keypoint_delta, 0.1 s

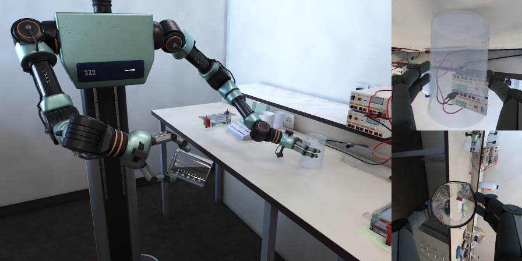R -48 311 706, 79 44 41, 37 -90 25, 63, tips 0 -45 146, 12 35 147, -12 36 147. L 490 490 1235, 95 32 -4, 4 0 100, 88, tips 0 55 145, 12 -49 146, -12 -50 146. Camera 1468, 0 31 95, 100 1 0

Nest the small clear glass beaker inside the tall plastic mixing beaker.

R500500500505486504494513496t500512499i500490499m500491499 L499488499500498483500498513t500486500i500511500m500512500
